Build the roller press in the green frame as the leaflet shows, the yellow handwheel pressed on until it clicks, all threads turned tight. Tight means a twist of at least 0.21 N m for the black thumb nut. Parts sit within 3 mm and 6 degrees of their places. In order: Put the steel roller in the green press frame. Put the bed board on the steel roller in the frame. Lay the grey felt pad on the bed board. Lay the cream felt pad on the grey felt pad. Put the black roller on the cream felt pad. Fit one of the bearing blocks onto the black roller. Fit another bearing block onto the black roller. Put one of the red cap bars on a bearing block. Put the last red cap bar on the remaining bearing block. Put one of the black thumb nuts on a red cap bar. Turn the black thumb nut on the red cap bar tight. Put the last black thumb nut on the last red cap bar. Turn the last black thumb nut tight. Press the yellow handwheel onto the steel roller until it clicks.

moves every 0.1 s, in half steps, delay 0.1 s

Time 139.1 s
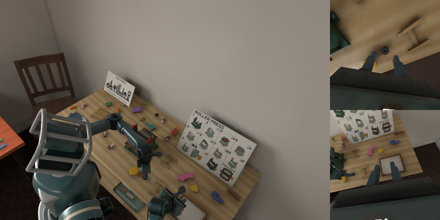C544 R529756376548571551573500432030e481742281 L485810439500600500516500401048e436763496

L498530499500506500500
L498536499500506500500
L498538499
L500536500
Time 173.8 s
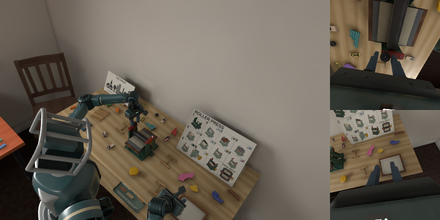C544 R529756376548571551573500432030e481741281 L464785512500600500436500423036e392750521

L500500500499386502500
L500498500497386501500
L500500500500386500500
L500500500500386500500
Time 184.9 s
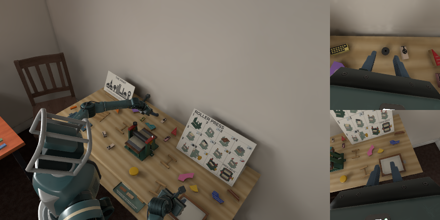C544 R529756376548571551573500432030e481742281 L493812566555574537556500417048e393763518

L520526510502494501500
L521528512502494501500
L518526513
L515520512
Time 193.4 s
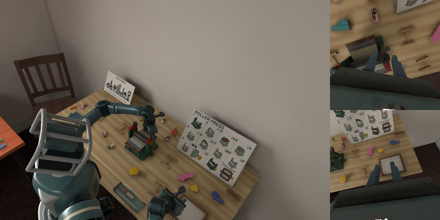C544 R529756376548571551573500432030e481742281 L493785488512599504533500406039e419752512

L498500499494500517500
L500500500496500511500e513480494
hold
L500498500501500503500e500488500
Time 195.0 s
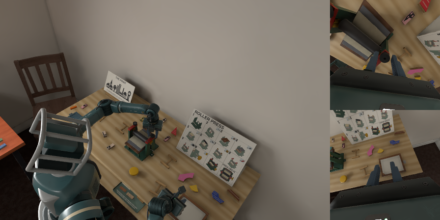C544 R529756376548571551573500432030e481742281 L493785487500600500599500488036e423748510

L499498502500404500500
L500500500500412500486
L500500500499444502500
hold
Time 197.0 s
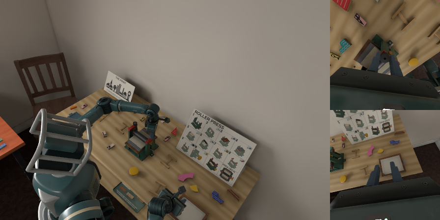C544 R529756376548571551573500432030e481742281 L493785487501600500468500405026e422745510

L499500502501606498500
L499500502501606498500
L499500502501606498500
L499500502501606498500
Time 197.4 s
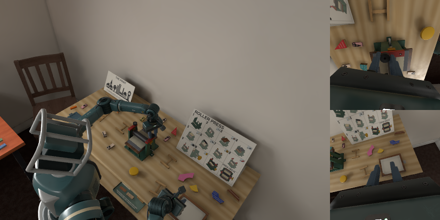C544 R529756376548571551573500432030e481742281 L493785487500600499409500458026e422745510

L499500502501608498500
L500500500503608499500
L500498500503606499500
L500498500501606498500
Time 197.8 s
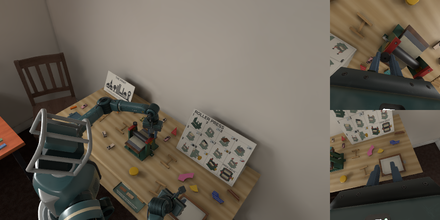C544 R529756376548571551573500432030e481742281 L493785488500600500407500538025e422745510

L500498500501606498500e498490499
L500498500501608498500
L500498500501608498500
L500498500501600498500
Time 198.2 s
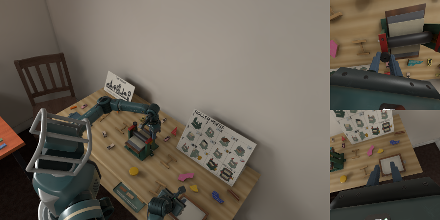C544 R529756376548571551573500432030e481742281 L493785488500600500464500593025e422743510

L500498500501560498500
L500498500501520498500
hold
hold
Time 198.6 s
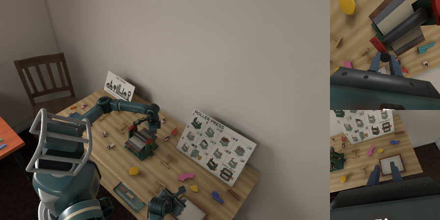C544 R529756376548571551573500432030e481742281 L493785487500600500501500600025e422743510

L499498502500500500500
L499498502500500500511
hold
hold
hold
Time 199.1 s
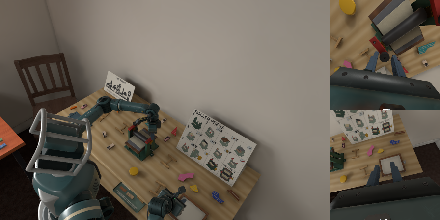C544 R529756376548571551573500432030e481742281 L493785488500600500501500600036e422743510

L501502498500494500500
L501500498500456500500
L500500500499414502500
L500500500497396501500
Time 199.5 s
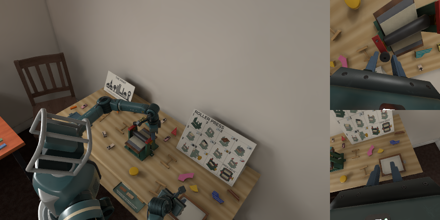C544 R529756376548571551573500432030e481742281 L493785488500600500477500597036e422743510

L498500499498394499500
L498498499500394500500
L500500500499394502500
L502500501499394502500
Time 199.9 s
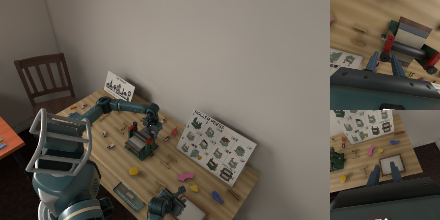C544 R529756376548571551573500432030e481742281 L493785488501600500414501551036e422744510

L500500500499392502500
L500500500499392502500
L500500500499394502500
L500500500500394500500
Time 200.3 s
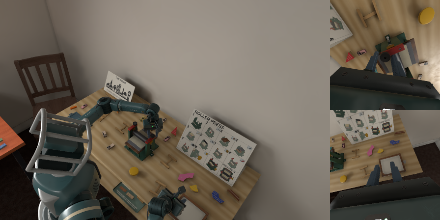C544 R529756376548571551573500432030e481742281 L493785488500600500404500472036e423744510

L500502500500392500500
L500502500498392499500
L500500500497394501500
L500498500499394502500
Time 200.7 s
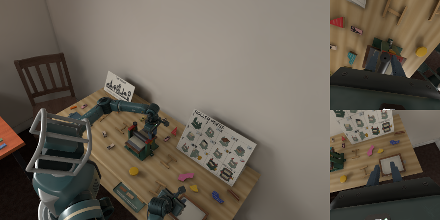C544 R529756376548571551573500432030e481742281 L493785488501600500455500411036e422745510

L500500500499394502500
L500500500500394500500e499494502
L500500500499394502500
L500498500499394502500
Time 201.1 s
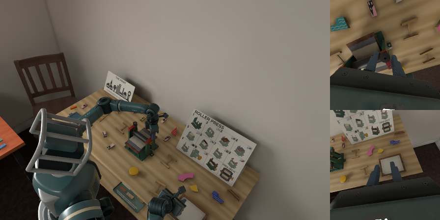C544 R529756376548571551573500432030e481742281 L493785488501600500534500406036e422745510

L500500500499392502500
L500500500499392502500
L500500500499394502500
L500500500500394500500
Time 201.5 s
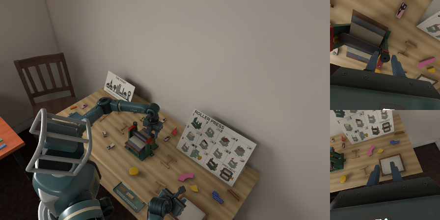C544 R529756376548571551573500432030e481742281 L493785488500600500592500460036e422745510

L500500500500394500500
L500500500499394502500
L500500500499400502486
L500500500500438500500
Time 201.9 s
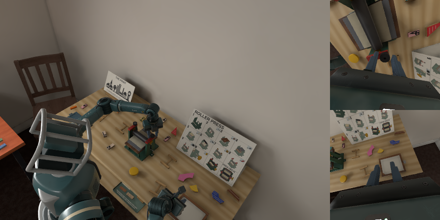C544 R529756376548571551573500432030e481742281 L493785488500600500592500539036e422745510

L500500500500480500500
hold
L500500500500508500500
L500500500500546500495
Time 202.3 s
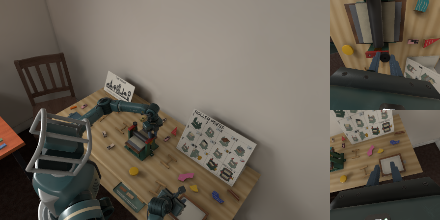C544 R529756376548571551573500432030e481742281 L493785488500600500584500554027e423745510

L500500500500586500500
L500500500501604498500
L500500500501606498500
L500500500501606498500
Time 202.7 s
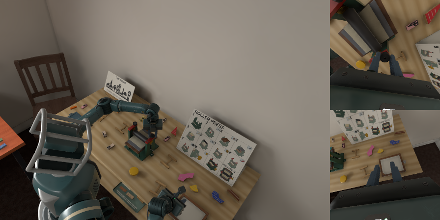C544 R529756376548571551573500432030e481742281 L493785488500600500600500493026e423745510

L500500500501606498500
L500500500501608498500
L500500500501606498500
L500500500501606498500
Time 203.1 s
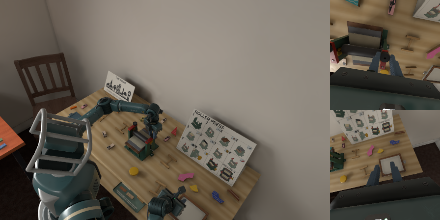C544 R529756376548571551573500432030e481742281 L493785488500600500564500423026e423745510

L500500500501608498500
L500500500501608498500
L500500500501606498500
L500500500501606498500
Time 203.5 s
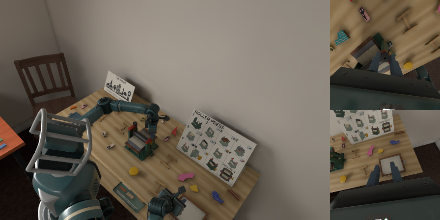C544 R529756376548571551573500432030e481742281 L493785487500600500488500401026e423745510

L499500502501608498500
L499500502501606498500
L499500502501606498500e499492502
L499500502503608499500
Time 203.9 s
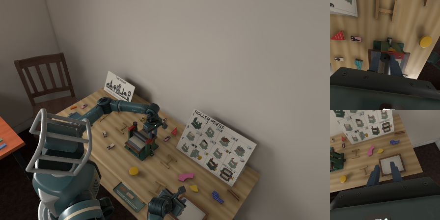C544 R529756376548571551573500432030e481742281 L493785487500600499419500441026e422745510

L499500502503608499500
L499500502501606498500
L499500502501606498500
L500500500501606498500
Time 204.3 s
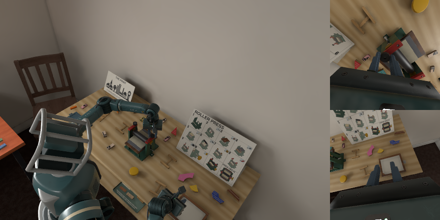C544 R529756376548571551573500432030e481742281 L493785487500600499402500519026e422744510

L500500500501608498500
L502500501501608498500
L502500501501608498500
L500500500501606498500
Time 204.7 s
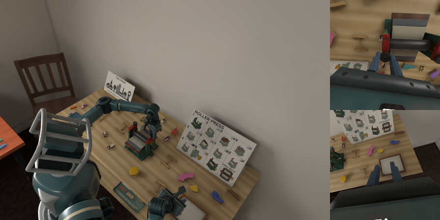C544 R529756376548571551573500432030e481742281 L493785487500600500447500585026e422744510

L500500500501598498500
L500500500501562498500
hold
L502500501500504500500
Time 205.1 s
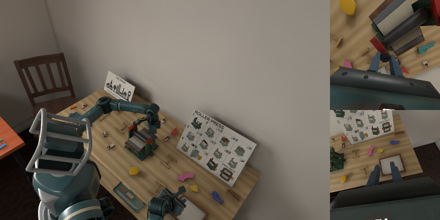C544 R529756376548571551573500432030e481742281 L493785487500600500501500600026e422744510

hold
hold
L500500500500500500510
hold
hold
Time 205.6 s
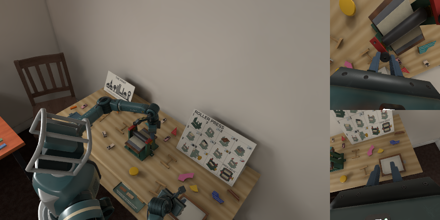C544 R529756376548571551573500432030e481742281 L493785487500600500502500600027e422744510

hold
L500500500500492500500
L500500500500454500500
L500500500500414500500
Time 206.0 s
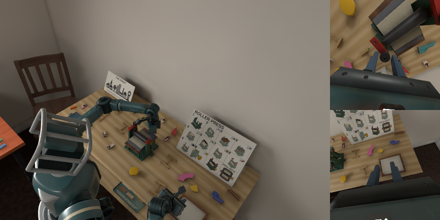C544 R529756376548571551573500432030e481742281 L493785488500600500500500600036e422744510

L500500500499396502500
L500500500499394502500
L500500500499394502500
L500500500499392502500e499496502
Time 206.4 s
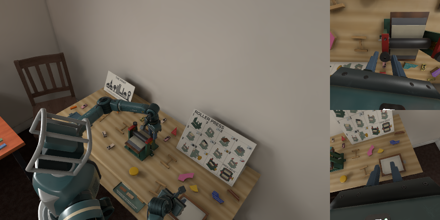C544 R529756376548571551573500432030e481742281 L493785488500600500434500575036e422744510

L500500500500392500500
L500500500500394500500
L500500500498392499500
L500500500497392501500
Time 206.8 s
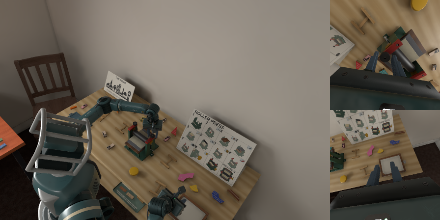C544 R529756376548571551573500432030e481742281 L493785488500600500400500503036e422744510

L500500500499394502500
L500500500499394502500
L500500500499394502500
L500500500499392502500
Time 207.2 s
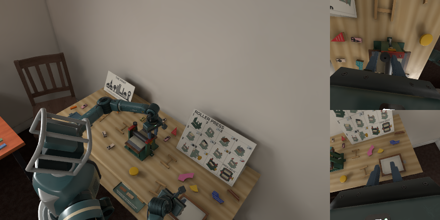C544 R529756376548571551573500432030e481742281 L493785487500600500430500429036e422744510

L500500500500392500500
L500500500500392500500
L500500500499394502500
L502500501499394502500
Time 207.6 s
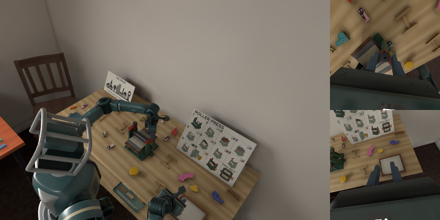C544 R529756376548571551573500432030e481742281 L493785488500600500504500400036e422745510

L502500501500392500500
L500500500500392500500
L498500499499394502500e499494502
L500500500499394502500
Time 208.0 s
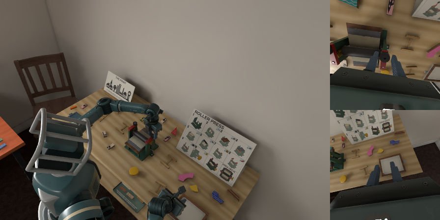C544 R529756376548571551573500432030e481742281 L493785488501600500576499435036e422745510

L500498500499394502500
L500500500497392501500
L500502500499392502500
L500500500499402502486
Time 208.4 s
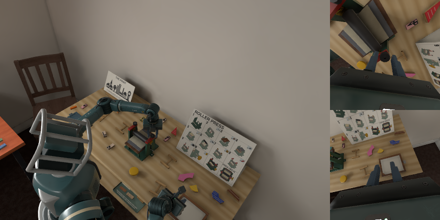C544 R529756376548571551573500432030e481742281 L493785488500600500599500511036e422745510

L500500500500438500500
hold
hold
L500500500500508500500
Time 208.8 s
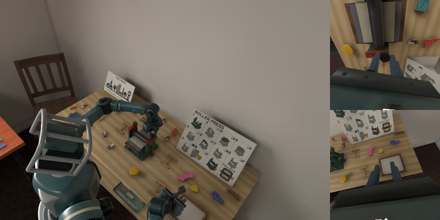C544 R529756376548571551573500432030e481742281 L493785488500600500583500555027e422745510

L500500500500546500495
L500500500501586498500
L500500500501602498500
L500500500501606498500
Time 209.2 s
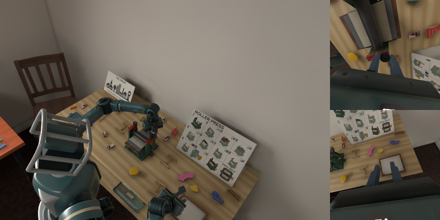C544 R529756376548571551573500432030e481742281 L493785488500600500597500524027e422745510

L500500500501608498500
L500500500501608498500
L500500500501606496500
L500500500501606496500
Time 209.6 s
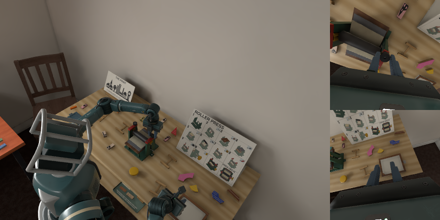C544 R529756376548571551573500432030e481742281 L493785488499600500584500446027e423745510

L500500500501608498500
L500500500500608500500
L500500500501608498500
L500500500501606498500
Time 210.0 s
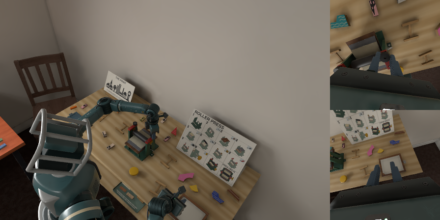C544 R529756376548571551573500432030e481742281 L493785487500600500519500402027e423745510

L500500500500606500500
L500500500500608500500
L499500502501606498500
L499500502501606498500e497494503
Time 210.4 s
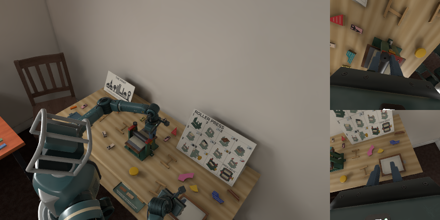C544 R529756376548571551573500432030e481742281 L493785487500600500441500419027e423745510

L499500502501608498500
L500500500501608498500
L500500500501606498500
L500500500501608498500
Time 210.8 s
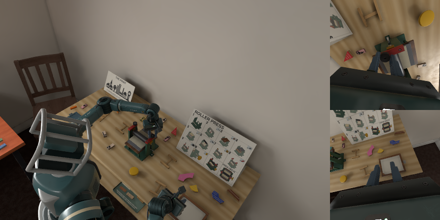C544 R529756376548571551573500432030e481742281 L493785487500600499401500487027e422744510

L499500502501606496500
L501500503501606496500
L502500501501606498500
L502498501501608498500
